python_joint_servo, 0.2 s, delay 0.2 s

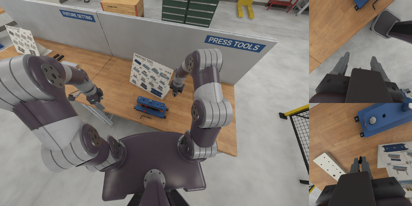R joints 2 26 30 90 -2 33 -147, 461 -208 201, 0 -1 -100, 56 83 -1, 12. L joints 20 1 26 111 0 42 -94, 359 297 313, 1 0 -100, -96 -28 -1, 66. Torso joints 858. Base. Camera 10 -6 867, 50 -4 -86, -9 -100 0
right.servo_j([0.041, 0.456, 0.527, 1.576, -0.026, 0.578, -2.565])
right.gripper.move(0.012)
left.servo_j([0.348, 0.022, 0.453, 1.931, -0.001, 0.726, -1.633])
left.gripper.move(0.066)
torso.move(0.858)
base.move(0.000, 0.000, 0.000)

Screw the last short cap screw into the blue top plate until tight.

right.servo_j([-0.221, 0.445, 0.568, 1.620, 0.001, 0.499, -2.796])
right.gripper.move(0.000)
left.servo_j([0.349, 0.022, 0.453, 1.931, 0.001, 0.727, -1.635])
